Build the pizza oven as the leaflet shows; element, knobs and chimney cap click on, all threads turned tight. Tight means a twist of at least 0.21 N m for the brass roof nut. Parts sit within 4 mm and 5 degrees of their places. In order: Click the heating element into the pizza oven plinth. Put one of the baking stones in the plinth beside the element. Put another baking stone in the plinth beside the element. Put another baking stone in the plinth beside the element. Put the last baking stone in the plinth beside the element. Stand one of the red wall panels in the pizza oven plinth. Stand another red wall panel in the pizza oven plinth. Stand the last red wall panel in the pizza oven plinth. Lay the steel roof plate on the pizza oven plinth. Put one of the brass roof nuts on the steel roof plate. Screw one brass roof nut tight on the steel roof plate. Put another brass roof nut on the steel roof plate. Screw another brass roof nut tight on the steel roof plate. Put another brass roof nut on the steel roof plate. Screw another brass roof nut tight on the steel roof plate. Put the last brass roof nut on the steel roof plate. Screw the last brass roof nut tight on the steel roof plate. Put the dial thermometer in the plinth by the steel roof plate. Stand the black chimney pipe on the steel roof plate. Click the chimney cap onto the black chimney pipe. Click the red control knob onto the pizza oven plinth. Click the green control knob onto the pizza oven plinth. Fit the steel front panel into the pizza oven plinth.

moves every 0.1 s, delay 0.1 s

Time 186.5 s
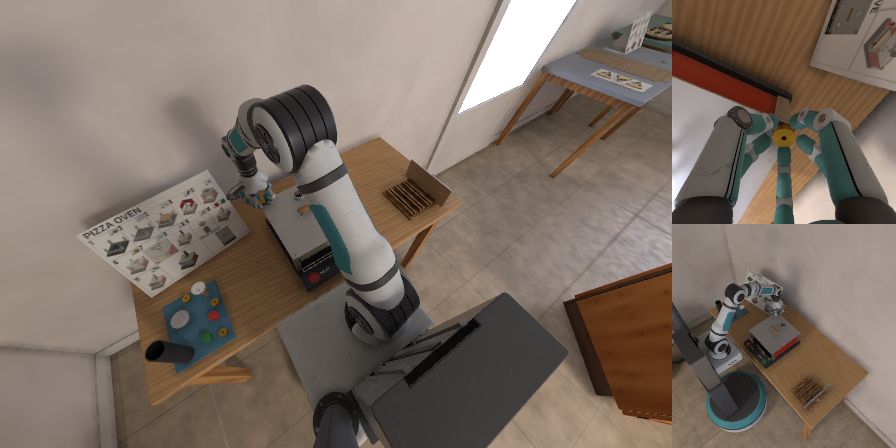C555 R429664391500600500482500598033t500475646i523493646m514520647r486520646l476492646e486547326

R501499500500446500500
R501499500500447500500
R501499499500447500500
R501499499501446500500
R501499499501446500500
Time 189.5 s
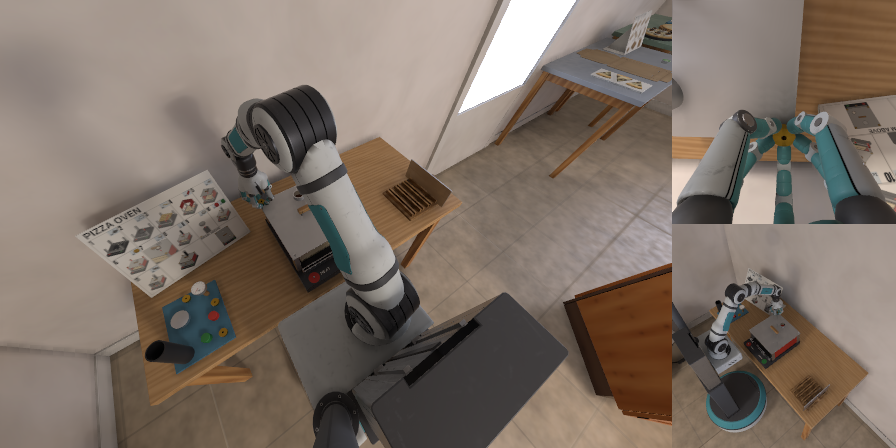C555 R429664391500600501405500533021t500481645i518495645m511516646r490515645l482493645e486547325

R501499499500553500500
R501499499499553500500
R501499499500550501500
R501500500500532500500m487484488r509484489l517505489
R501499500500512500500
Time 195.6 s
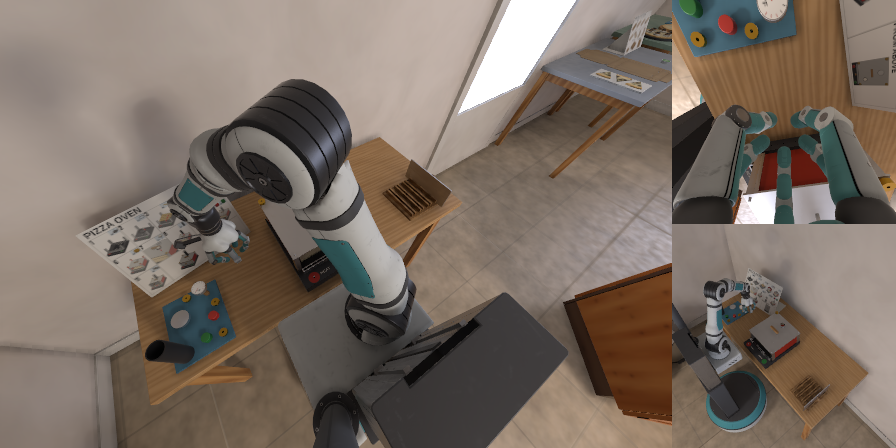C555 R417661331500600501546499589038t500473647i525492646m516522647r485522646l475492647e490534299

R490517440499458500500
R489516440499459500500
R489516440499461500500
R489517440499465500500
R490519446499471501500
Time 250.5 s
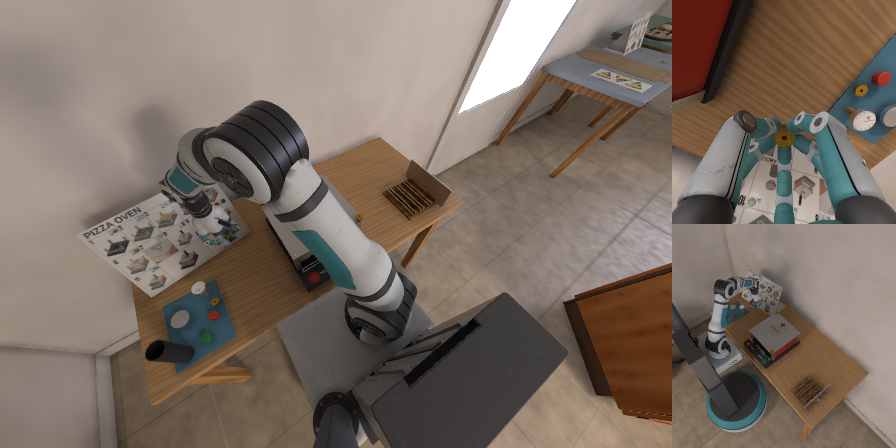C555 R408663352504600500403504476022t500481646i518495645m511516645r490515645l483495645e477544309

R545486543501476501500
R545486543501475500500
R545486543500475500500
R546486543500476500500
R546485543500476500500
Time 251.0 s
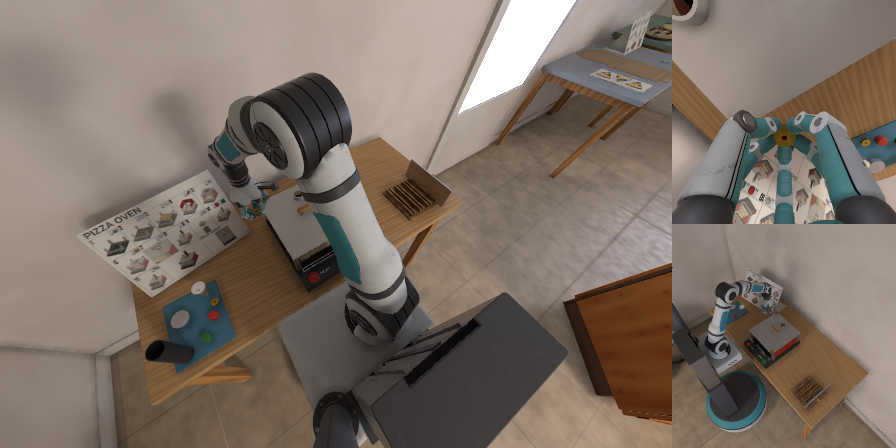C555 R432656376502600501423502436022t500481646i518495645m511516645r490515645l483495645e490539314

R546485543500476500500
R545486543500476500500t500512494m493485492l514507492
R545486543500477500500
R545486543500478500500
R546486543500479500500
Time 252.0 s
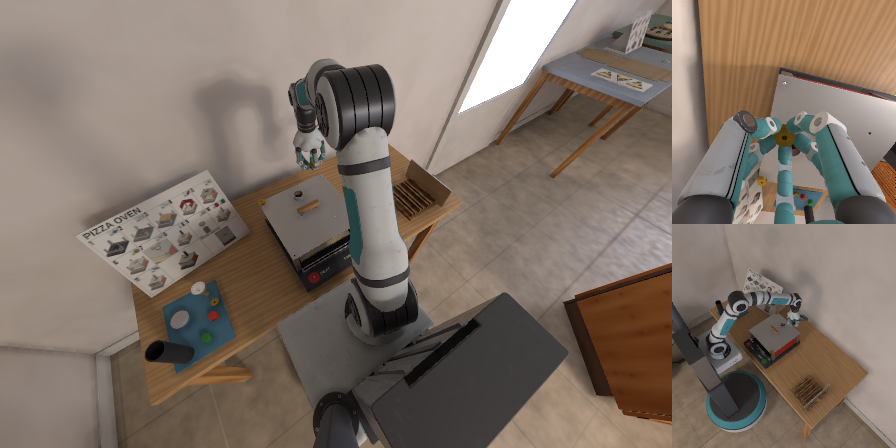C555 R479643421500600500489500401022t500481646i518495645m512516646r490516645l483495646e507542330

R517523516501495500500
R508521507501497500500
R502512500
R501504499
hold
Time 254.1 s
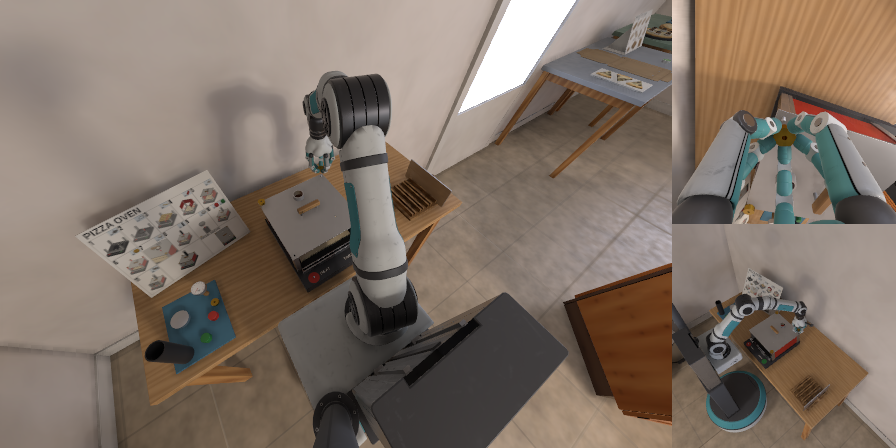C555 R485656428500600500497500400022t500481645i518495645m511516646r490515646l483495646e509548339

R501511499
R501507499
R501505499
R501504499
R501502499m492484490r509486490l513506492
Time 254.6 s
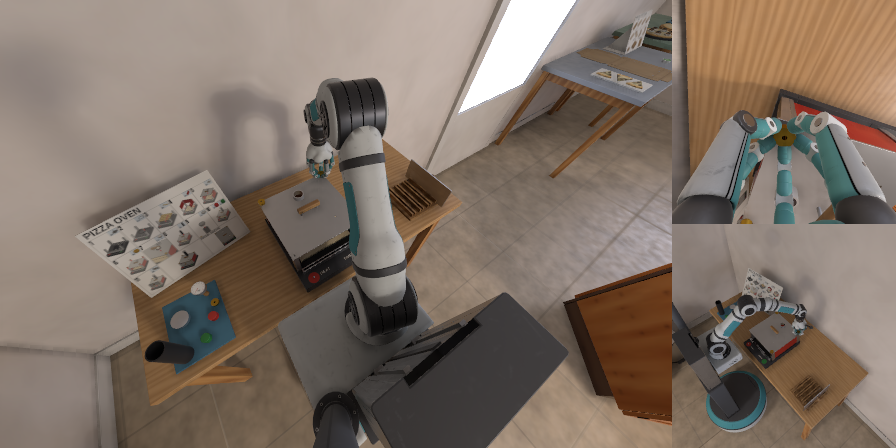C555 R485663428500600500497500400022t500482645i518495645m511516646r489516646l483495646e508550342

hold
hold
R501500499500522500500t500513493i484506491m491483489r511484489l515506491
R501500499500544500500m491482488r511483488l516507491
R501500499500553500500m490482488
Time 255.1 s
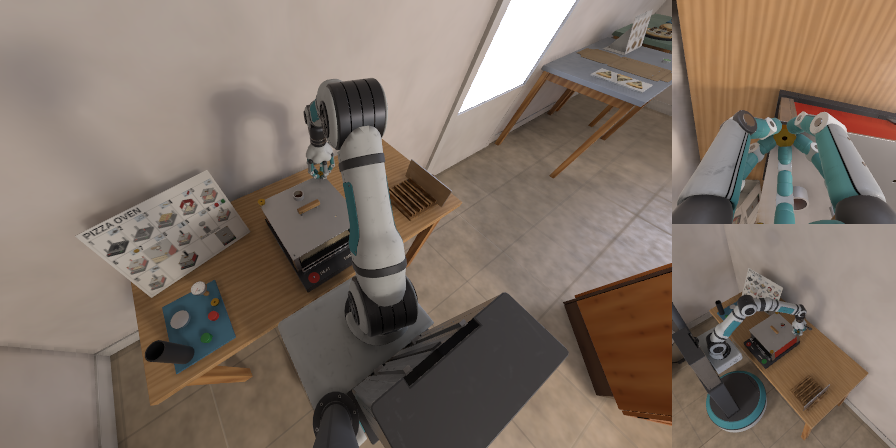C555 R485663428500600500475500403022t500482645i518495645m511516646r490516645l483496645e508550342

R501500499500554500500l516506491
R501500499500554500500
R501500499500553500500
R501500499500553501500
R501500499500553501500i485507491m490483489r509483489l515505491
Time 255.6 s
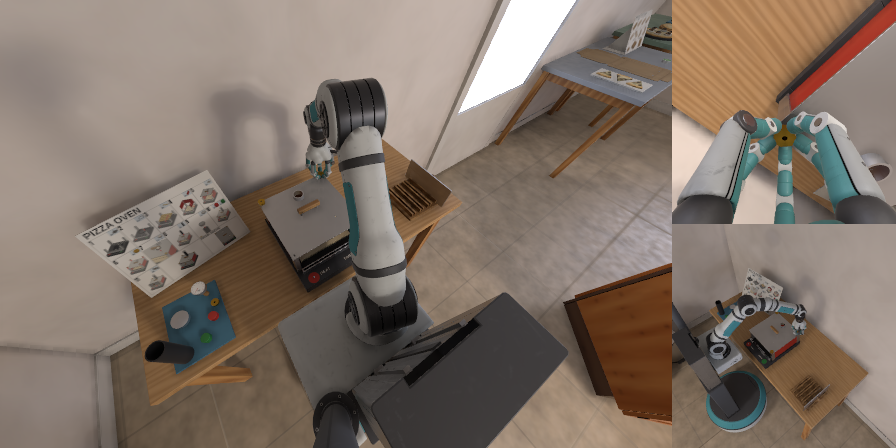C555 R485663428500600500406501467022t500482645i518495645m511516645r490516645l483496646e508550342

R500500499500553500500
R500500500500553500500
R500500500500554501500
R500500500500554501500
R500500500500553500500
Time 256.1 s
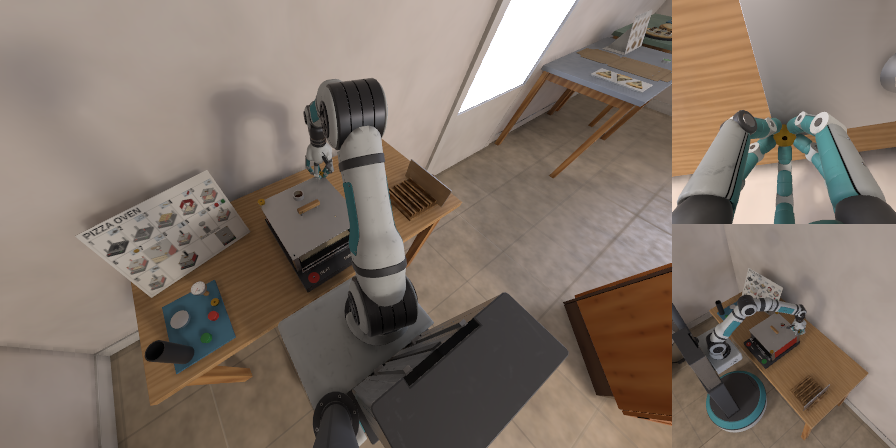C555 R485663428500600500420500561022t500482645i518495645m511516646r490516645l483495646e508550342

R500500500500553500500
R500500500501553500500
R500500500501553501500
R500500500501553501500
R500500501500553500500
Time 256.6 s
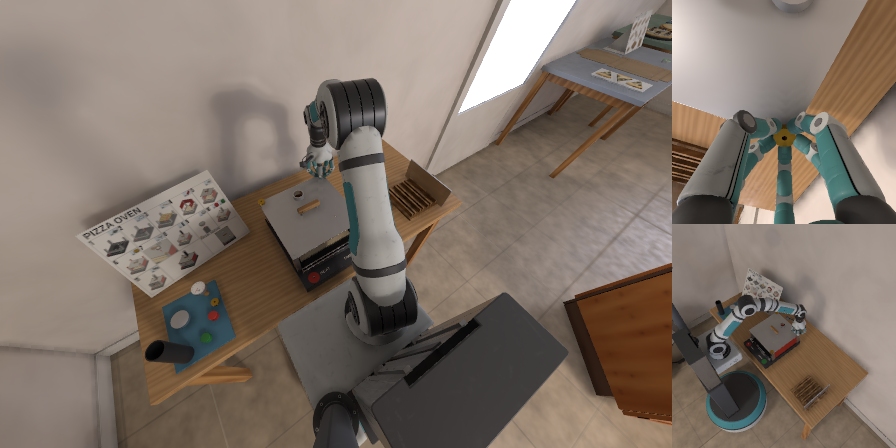C555 R485663428500600500506500600022t500482645i518495645m511516645r490516645l483495646e508550342

R500500501500553500500
R501500501501553500500
R501500500501553500500
R501500500501553500500
R501500501500553500500
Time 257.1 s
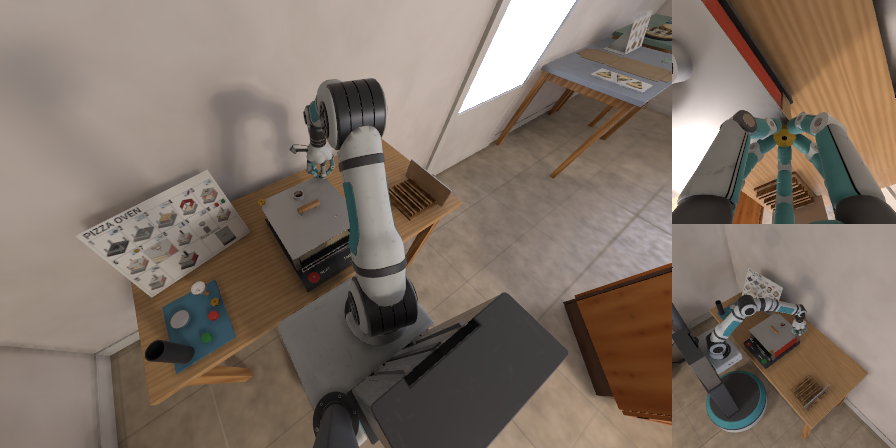C555 R485663428500600500586500551022t500482645i518495645m511516645r490516645l483495646e508551342

R501500501500553500500
R501500500501554500500
R501500500501554500500
R501500500500553500500t501512494i487506493m491485490r509484490l514506492
R502500500500553500500t500505497i494503497m496493496r504493496l506503497
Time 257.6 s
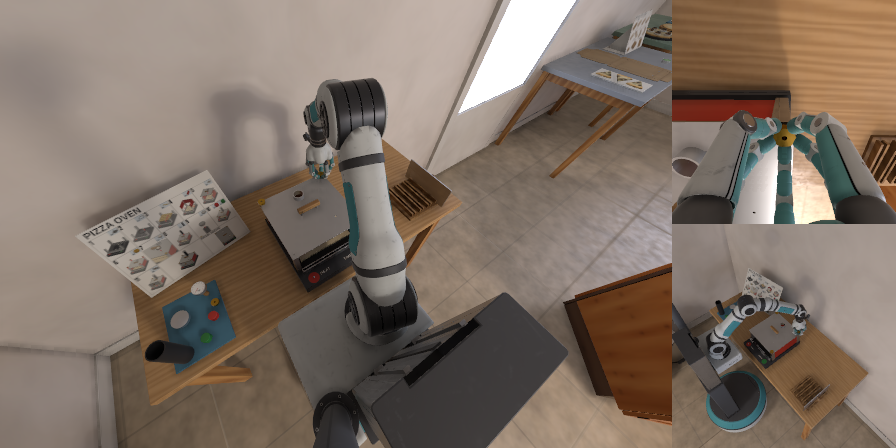C555 R485663428500600500590500456022t500482645i518495645m511516645r490516645l483495646e508550342

R502500500500553500500t500499500i499500500m500499500r500500501l500500501
R501500500500539500500i501500500m501500500r500501500l499500500
R501500500500518500500i501500500m501500500
R501500499500505500500t500499500m500501500r499500499l500499499
Rt500498499i502500499m501502499r498500499l499499499
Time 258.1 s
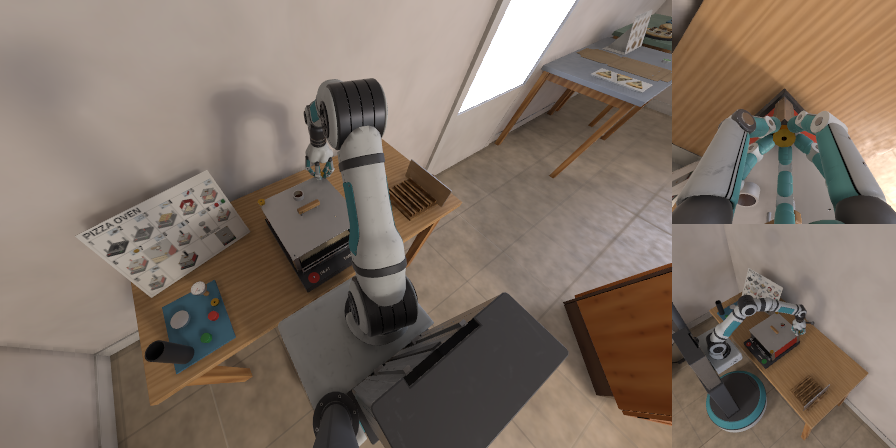C555 R485663428500600500545500411026t500480646i519494646m512517646r489518646l481495646e508551342

Rt500497499i503500499r498501499l498499499
R501499500500492500500t500498500m501501500
R501498500500472500500i501500500
R501498499500455500500i501499501m501501501r499501501l498499501
R501499499500448500500t500499501r499501501
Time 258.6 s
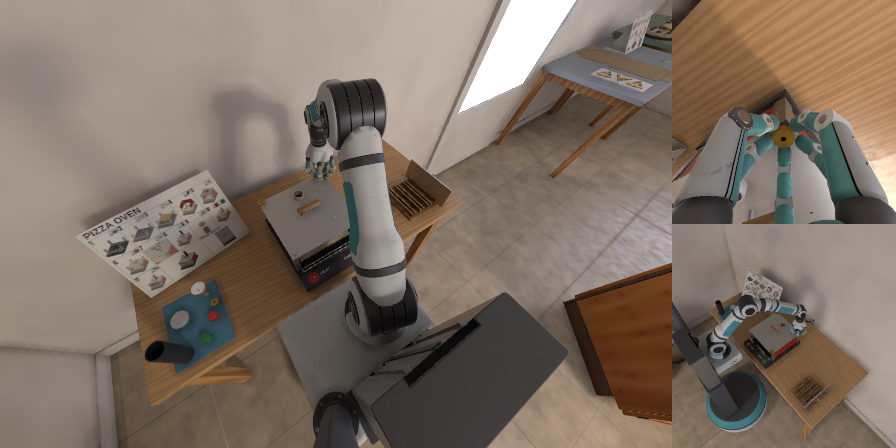C555 R485663428500600500567500426030t500477645i522494645m513519646r487519645l479494645e508551342

R500499499500447500500i501499501l498499501
R500499499500447500500i501499501
R501499499500448500500i501499501m501501501r499500501
R501499499500448500500t500499500
R501499499500447500500
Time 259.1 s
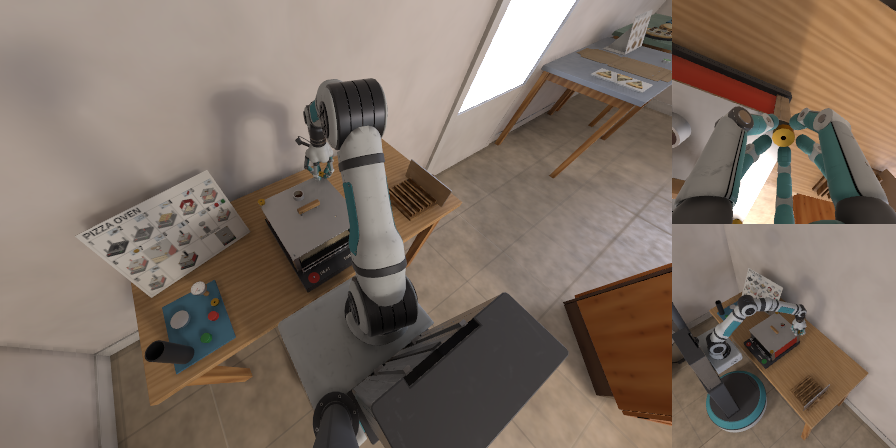C555 R485663428500600500599500514033t500476646i523493646m514520646r486520647l477493646e508551342

R500499499500447501500
R500499500500448501500
R501499500500448500500
R501500499500447500500
R501500499500447500500
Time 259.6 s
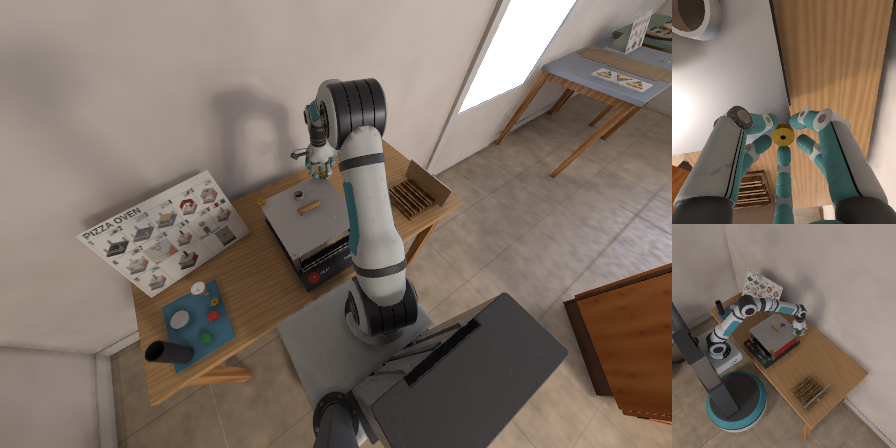C555 R485663428500600500544500590034t500475646i523493647m514520647r485520647l477493646e508551342

R501499499500448500500
R501499499500448500500
R500499499500447500500
R500499500500447500500
R501499500500448500500
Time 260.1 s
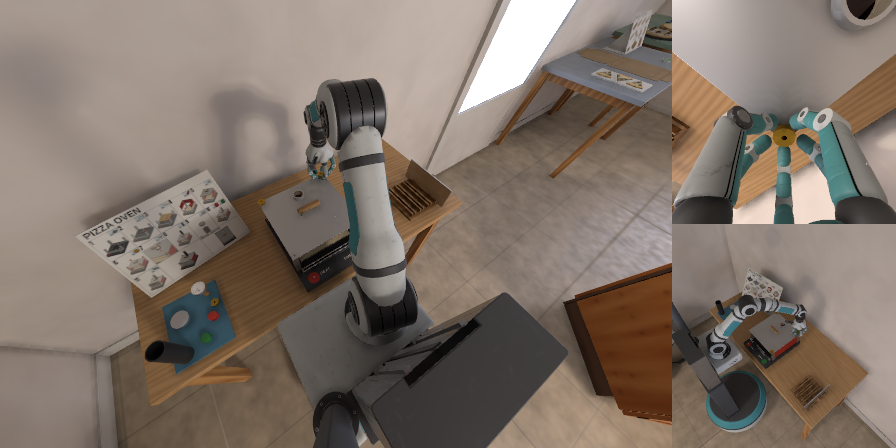C555 R485663428500600500450500586034t500475646i523493647m514520647r485520647l477493646e508551342

R501499499500448500500
R501499499500447500500
R500499499500447500500
R501499499500448500500
R501499499500448500500
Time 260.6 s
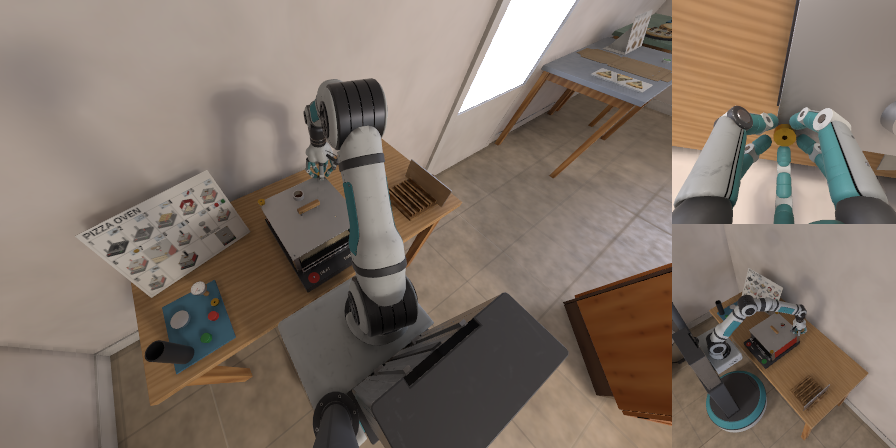C555 R485663428500600500400500507034t500475646i523493647m514520647r485520647l477493646e508551342

R501499499500448500500
R500499499500447500500
R500499499500447500500t500502500i497501500m498497500r502497500l502500500
R501499499500448500500t500504500i495501500m497496500r503496500l504501500
R501499499500448500500l505501500
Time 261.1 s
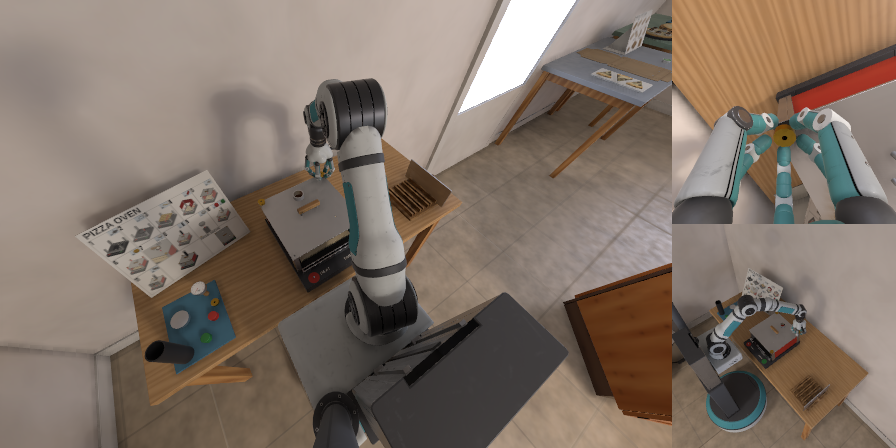C555 R485663428500600500439500421032t500476646i522493647m514519647r486519647l477493646e508551342

R501499499500447501500t500501500i498500499m499498499r502498499l501500499
R501499499500463501500t500504498i493502497m496493496r506493496l506502497
R501499500501504500500t500509495i487504492m491487491r509487491l513504492
R501499500501539500500t500513493i481506489m488482488r513483488l519506489
R501498500500552500500
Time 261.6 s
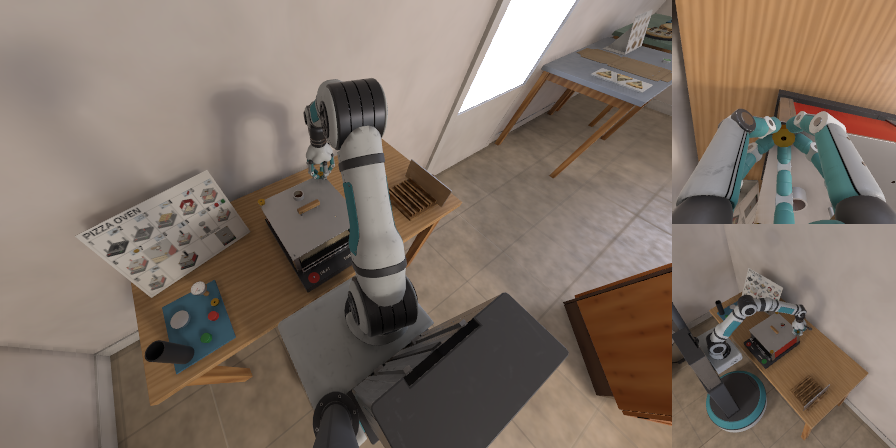C555 R485664427500600500477500403022t500480645i517494645m511516646r489515646l482494645e508550342

R501498500500554500500r511484489l517506490
R501498500500554500500m488484489r510484489
R501498500500554500500i483507489
R501498500500554500500
R501498500501554500500
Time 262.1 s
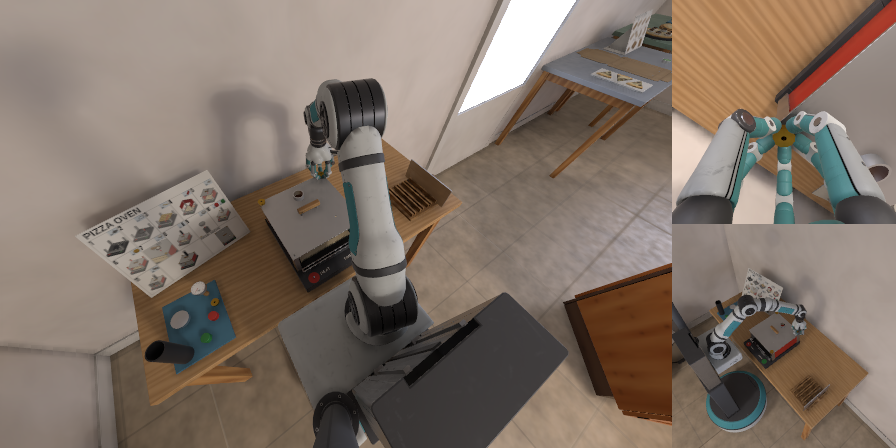C555 R485664427500600500406500466022t500481645i517494645m511515646r490515645l482494645e508551342

R501498500501554500500
R501498500500553500500
R501498500500553500500
R501498500500554500500
R501498500500554500500
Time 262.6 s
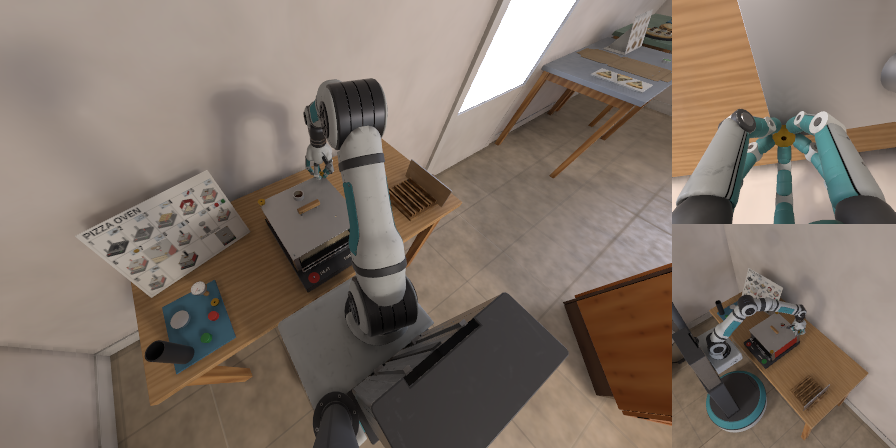C555 R485664428500600500420500561021t500481645i517494645m511515646r490515645l482494645e508551342

R501498500500554500500
R501498499501553500500
R501498499501553500500
R501498499500554500500
R501498500500554501500
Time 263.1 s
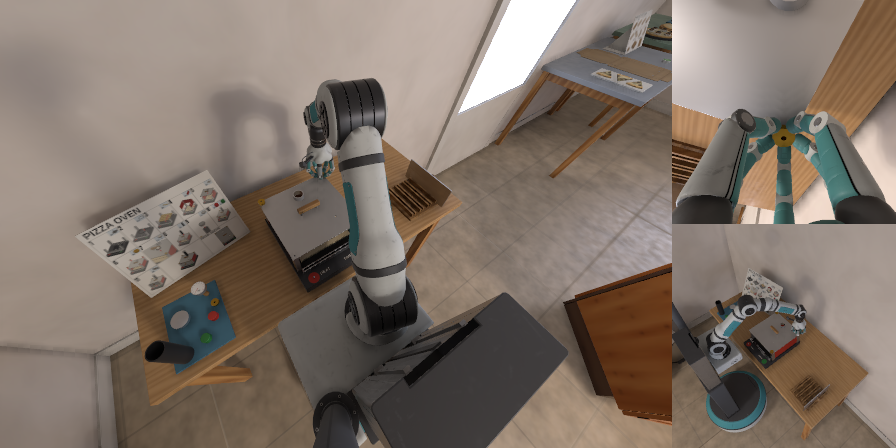C555 R485664428500600500508500600021t500481645i517494645m511515646r490514645l482493645e508550342

R501498500500554500500
R501498499500554500500
R501498499500553500500
R501498499500553500500
R500498500500554500500
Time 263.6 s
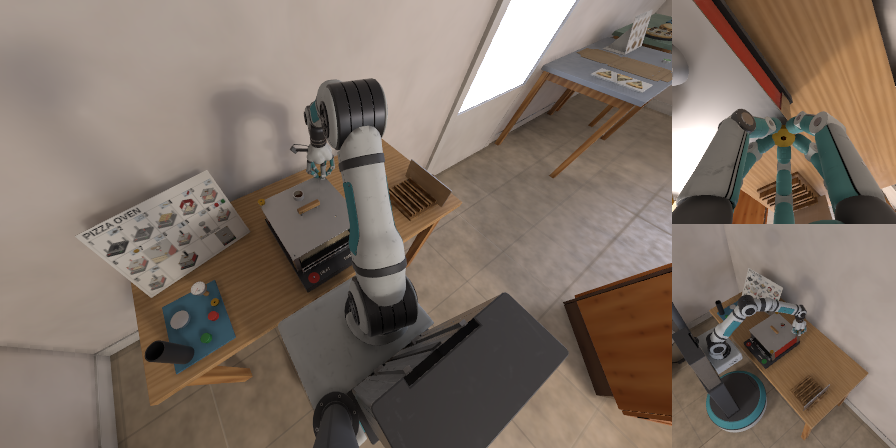C555 R485664428500600500588500548021t500481645i517494645m510515646r490514645l482493645e508551342

R500498500501554500500
R500498500501554500500r510484489l516508490
R500498500500553500500
R500498500500553500500t500508496i487505493m492487492r507488493l512506493
R501498500501554500500t500503499i496502498m497495498r503496498l504502498
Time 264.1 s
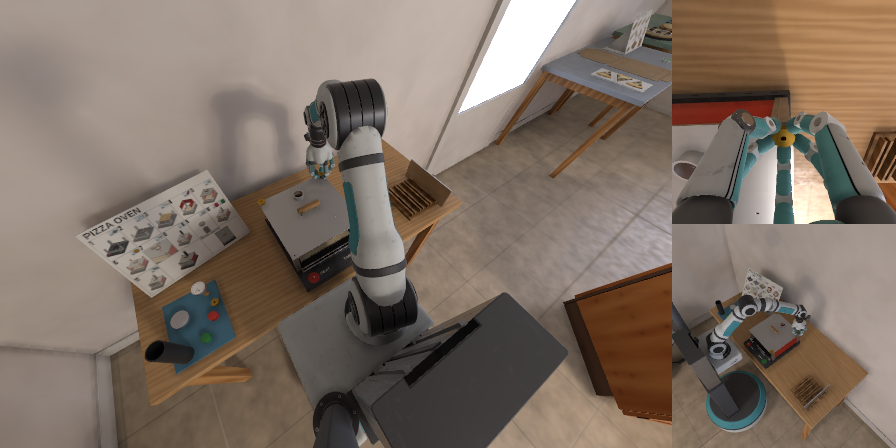C555 R485664428500600500588500452022t500481645i517494645m510515646r489515646l482494645e508551342

R501498500501552500500t500499500i501500500m500500499r500500499l500499500
R500498500500534500500m500501500r500500499l500499500
R500498500500513500500t500499499m500500499r500500499l500499499
Ri501500499m500500499r500499499l499499499
R501499499t500498500i501499500m500500499r499499499
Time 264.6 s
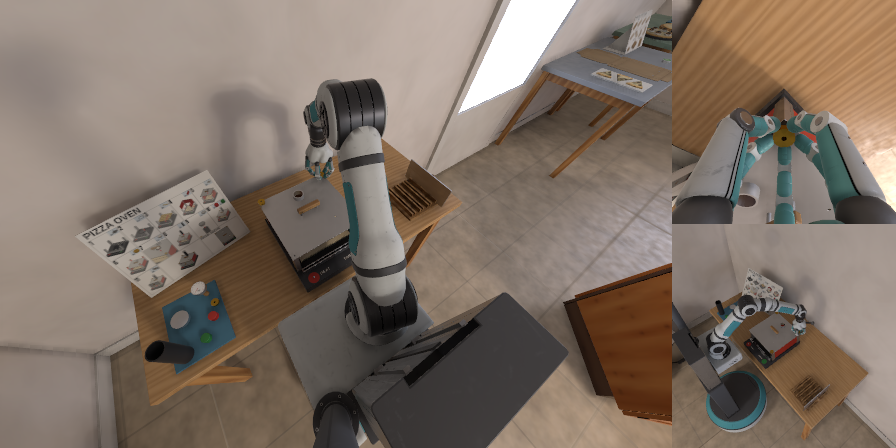C555 R485663428500600500545500411026t500479645i519494645m512518646r488518646l481493645e508551342

R501499499500497500500t500499500l499500500
R501499499500480500500
R501499499500460500500
R501499499500450500500
R501500499500448500500
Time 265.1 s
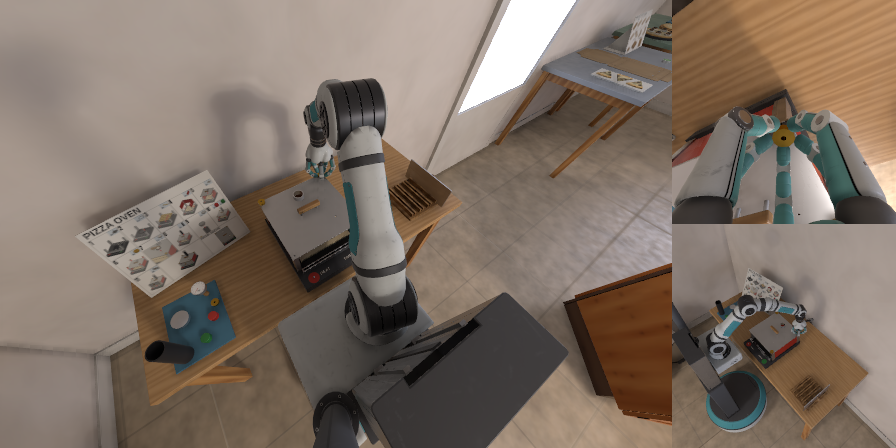C555 R485663428500600500576500435027t500478645i520493645m512518646r487517646l479492645e508551342

R501500499500447500500r502499499
R500499499500447500500
R500499499500448500500r501500500
R501499500500448500500
R501499500500447500500
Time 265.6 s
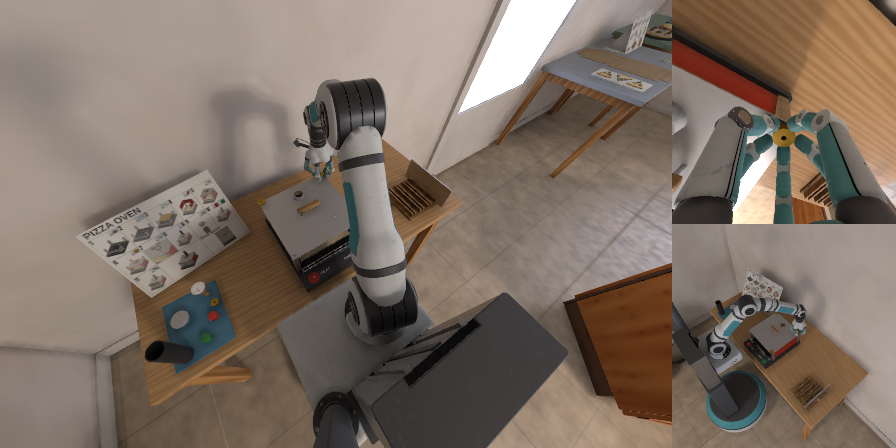C555 R485664428500600500597499526027t500478645i520493645m512518646r487517645l479492645e508550342

R501499500500447500500
R501499499500448500500t500501500
R501499499499448500500
R500499499499447500500
R501499499500447500500
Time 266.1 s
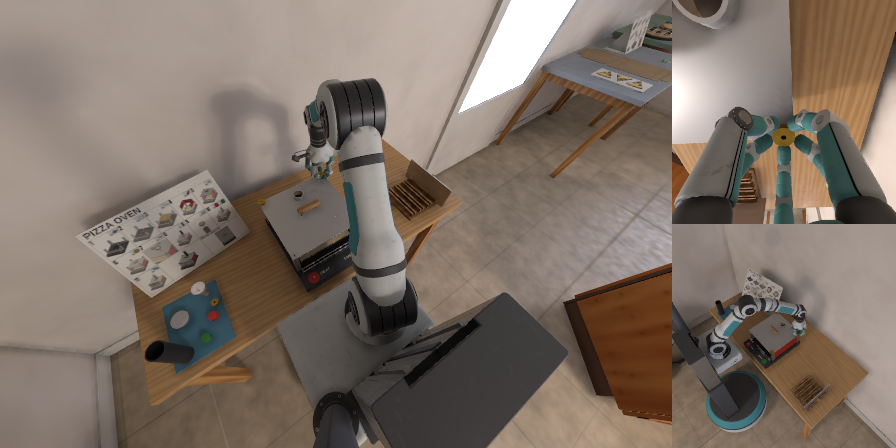C555 R485664428500600500532500595027t500478645i520493646m512518646r488517645l479492645e508551342

R501499499500447500500
R501499499500448500500
R501499500500448500500
R501499500500447500500
R500499499500447500500
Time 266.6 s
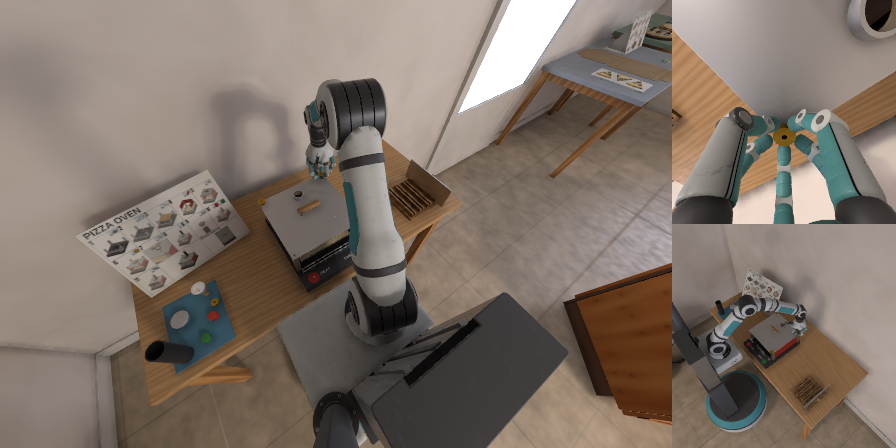C555 R485663428500600500439500580027t500479645i520493646m512518646r488517645l479492645e508551342

R501499499500448500500i499500499
R501499499500448500500
R501499499500447500500
R500499499500447500500
R501499499500448500500
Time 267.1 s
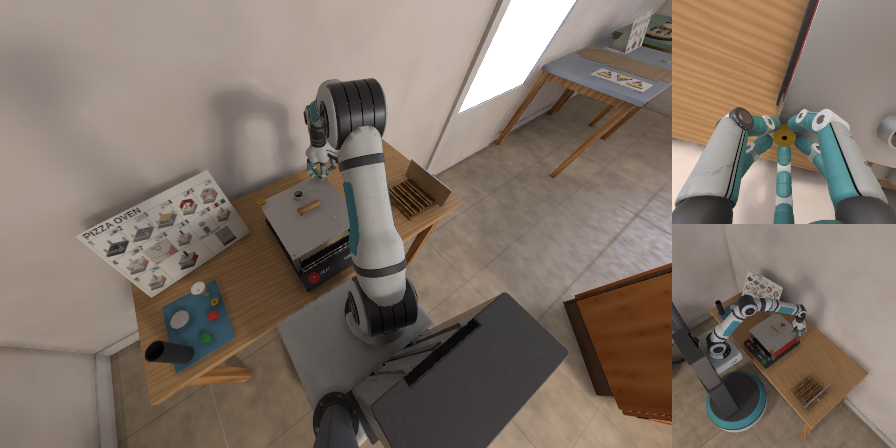C555 R485664428500600500400500494027t500479645i521493645m512518646r488517645l479492645e508551342

R501499499500448500500
R501499499500447500500t500498502i502499502m501500501r499502501l498500502
R501499500500447500500t500501502i499501502m502501501l501501502
R501499500500448500500t500502501i498501501l502501501
R500500499500448500500t500502499i497501499m498497499r502497499l503502499
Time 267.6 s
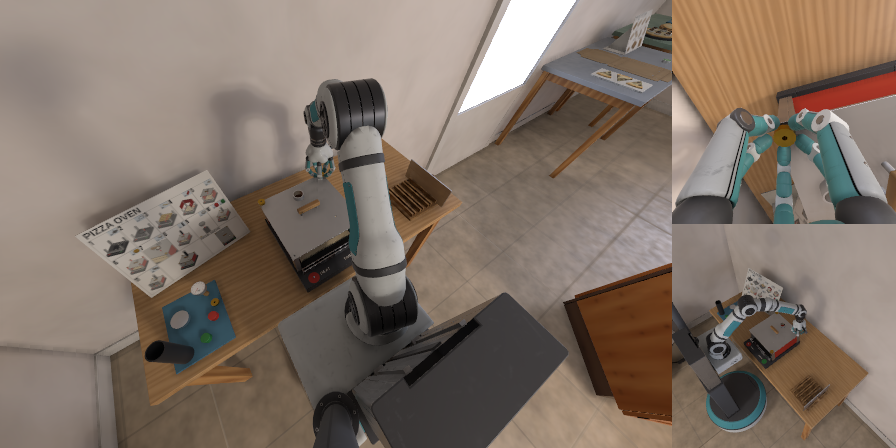C555 R485663428500600500449500414029t500478647i521493647m513518646r487518646l478493647e508551342

R500499499500452500500t500508496i489504494m492488494r508489494l511504494
R501499499500487500500t500512493i482506489m487482489r513483489l518506489
R501499499501528501500t500513493i481506488m487482488r513483488l519507488
R501498499501549501500i482505489m487484489r512484489l518507489
R501498500500553500500m487485489l517507490
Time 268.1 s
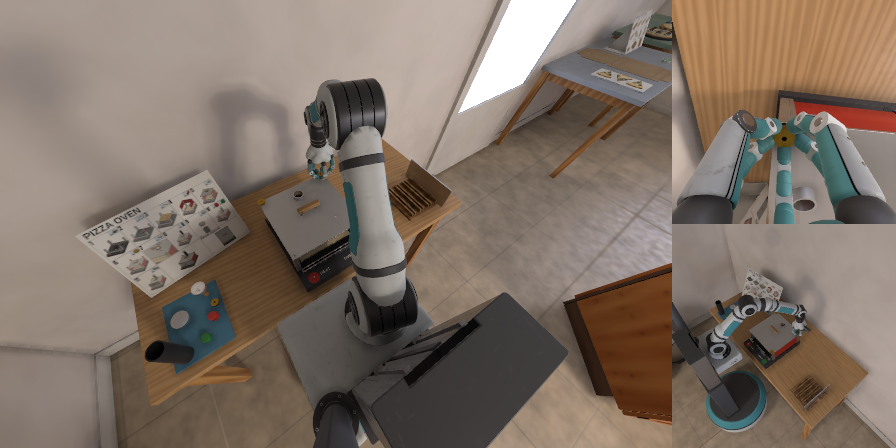C555 R485664428500600500476500403021t500482645i518495645m512515645r489515645l482493645e508551342

R501498500500553500500
R500498500500554500500
R500498500500554500500
R501498500500554500500
R501498500500554500500
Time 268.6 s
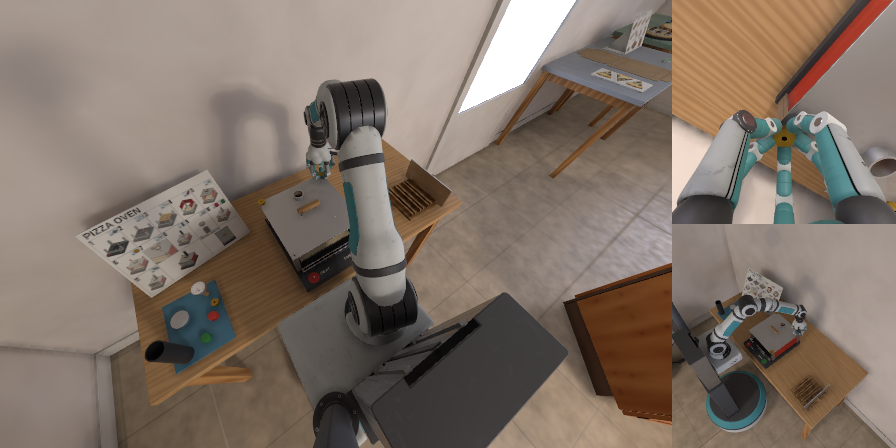C555 R485664428500600500403500477021t500482645i518495645m512514645r489515645l483493645e508551342

R501498500501553500500
R500498500501553500500m486486489r510484490
R500498500500554500500
R501498500500554500500
R501498500500554500500
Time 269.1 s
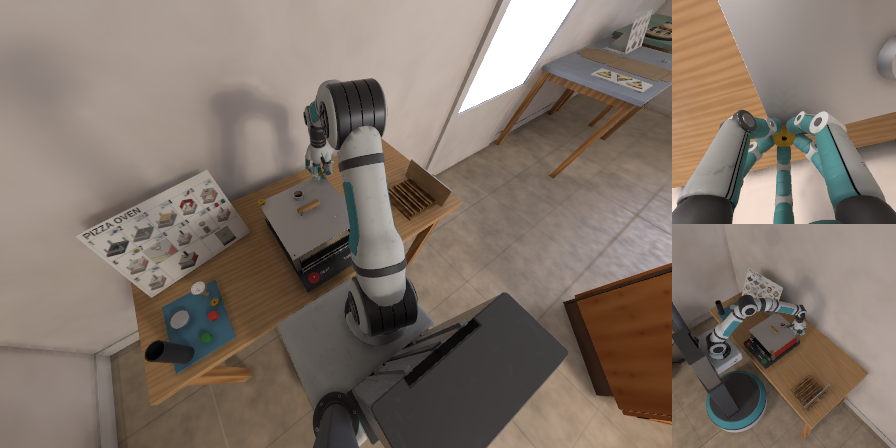C555 R485664428500600500428500569021t500482645i518494645m512514645r489515645l483493645e508551342

R501498500500553500500
R501498500500553500500
R501498500501554500500
R501498500501554500500
R501498500500554500500
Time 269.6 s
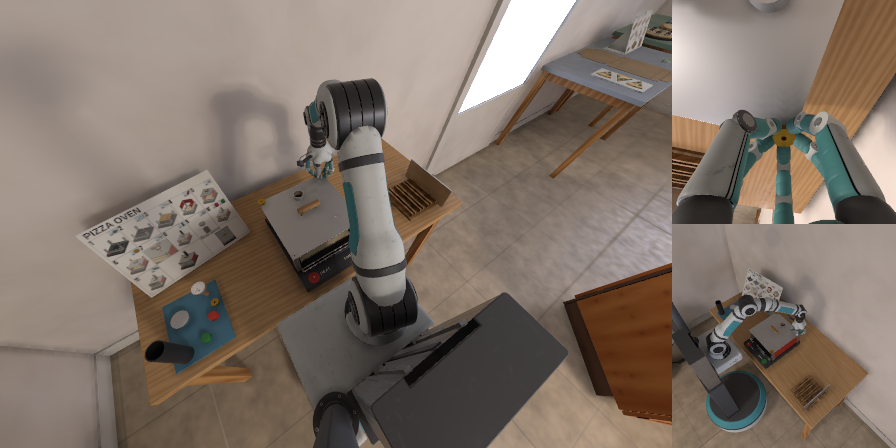C555 R485664428500600500519500598021t500482645i517495645m512514645r489514645l483493645e508551342

R501498500500554501500
R501498500501553500500
R501498500500553500500
R501498500500554500500i483505490m486487489r512485489l517509490
R501498500500554500500
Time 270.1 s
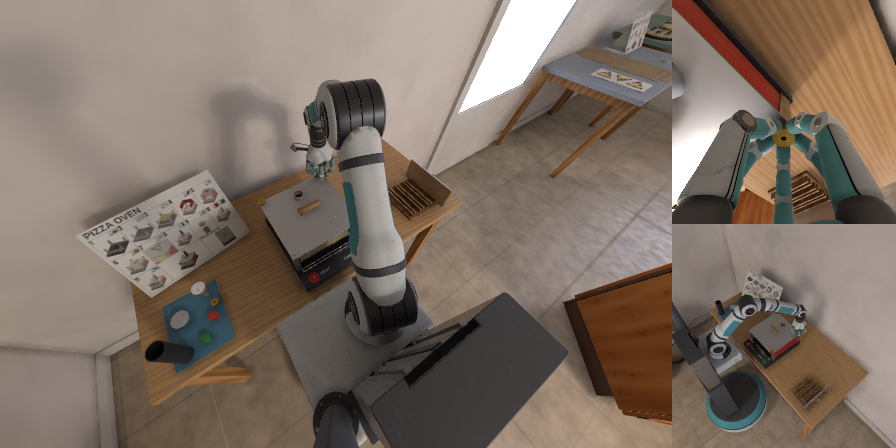C555 R485664428500600500593500538021t500482645i517495645m511515645r489514645l482493645e508551342

R501498500501554500500
R501498500501554500500
R501498499501553500500t500511494i484504491m487487490l516509489
R501498499500553500500t500505497i492502496m493493495r506492495l508504495
R501498500500554500500t500499500i499500500m499500500r500499500l500500501
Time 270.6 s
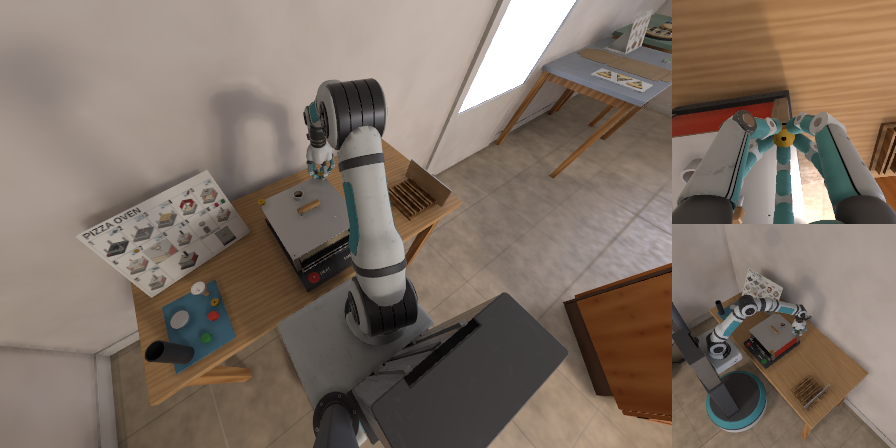C555 R485664428500600500582500443021t500482645i517495645m511515645r489515645l482493646e508551342

R501498500500542500500i501500500m500501500r499500500l499500500
R501498499501520500500t500499500r500500499
Ri501500499m500500499r500500499l500499499
R500499499500501500500t500499499i501500499m500501499r500500499l499499499
Rt500498500i502499500m501502500r499501500
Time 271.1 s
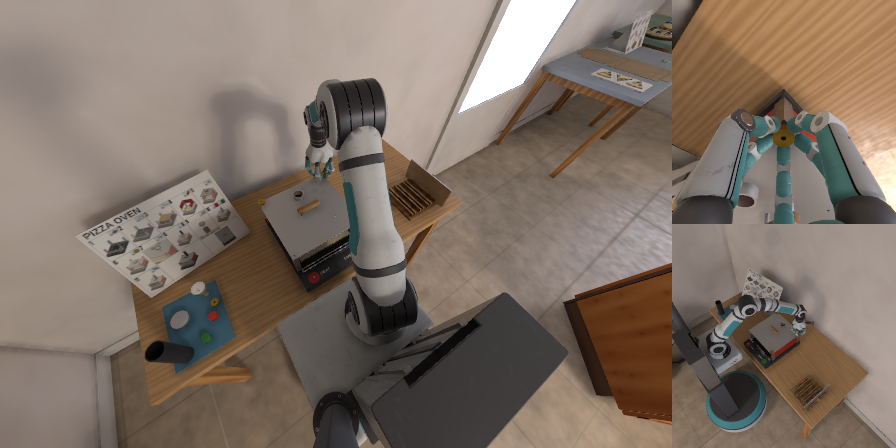C555 R485664428500600500546500411026t500480645i519494645m513517646r487517646l480492646e508550342

Rm501501500
R501499499500487500500t500499500
R501500499500466500500l499500501
R501500499500452500500t500499501i502499501m501501500r499502500l498500501
R501499499500447500500t500498501m501502500
